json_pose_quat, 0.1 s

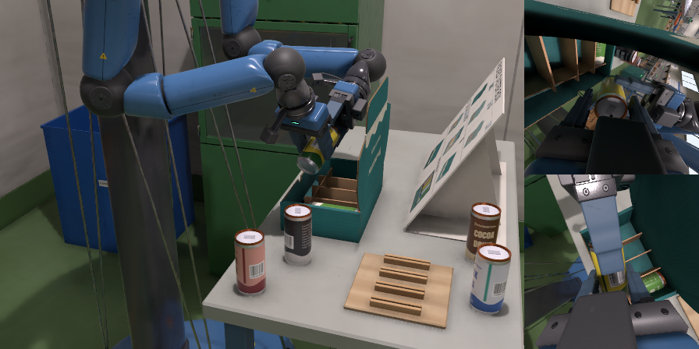R 330 -25 994, 13 49 -86, 97 -26 0, 49. L 342 13 1005, -22 -84 -50, 0 -51 86, 66. Base. Camera 626 -1092 1447, -33 85 -42, 94 35 -2
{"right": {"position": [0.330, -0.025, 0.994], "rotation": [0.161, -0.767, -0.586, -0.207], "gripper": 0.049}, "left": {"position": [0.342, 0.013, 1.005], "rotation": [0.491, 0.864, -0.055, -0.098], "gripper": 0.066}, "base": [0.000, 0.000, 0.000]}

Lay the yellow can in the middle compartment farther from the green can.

{"right": {"position": [0.332, -0.022, 0.994], "rotation": [0.151, -0.796, -0.553, -0.196], "gripper": 0.044}, "left": {"position": [0.346, 0.034, 1.018], "rotation": [0.490, 0.865, -0.059, -0.095]}}
